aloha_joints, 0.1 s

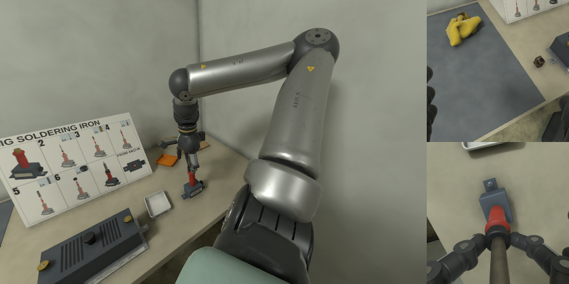R joints 14 130 -9 127 -70 34 165, 340 -458 138, 1 -1 -100, 77 -64 2, 21, tips 0 -20 145, 23 78 145, 0 18 146, -23 78 145. L joints 88 66 -47 103 -82 21 168, 568 257 268, 42 -62 -67, -84 -53 -4, 126, tips 0 76 145, 23 -74 147, 0 -74 147, -23 -74 147. Torso joints 541. Base. Head -67 31. Camera 89 -83 511, 34 -79 -52, -92 -40 0
[1.528, 1.144, -0.813, 1.801, -1.437, 0.364, 2.938, 1.00, 0.000, 0.076, 0.145, 0.023, -0.074, 0.147, 0.000, -0.074, 0.147, -0.023, -0.074, 0.147, 0.244, 2.270, -0.158, 2.220, -1.218, 0.590, 2.881, 0.16, 0.000, -0.020, 0.145, 0.023, 0.078, 0.145, 0.000, 0.018, 0.146, -0.023, 0.078, 0.145, 0.541, 0.000, 0.000, 0.000, -1.163, 0.542]

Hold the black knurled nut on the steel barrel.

[1.527, 1.144, -0.813, 1.801, -1.437, 0.364, 2.938, 1.00, 0.000, 0.076, 0.145, 0.023, -0.074, 0.147, 0.000, -0.074, 0.147, -0.023, -0.074, 0.147, 0.244, 2.272, -0.157, 2.222, -1.217, 0.592, 2.857, 0.05, 0.000, -0.017, 0.144, 0.023, 0.079, 0.145, 0.000, 0.013, 0.145, -0.023, 0.077, 0.145, 0.541, 0.000, 0.000, 0.000, -1.162, 0.542]
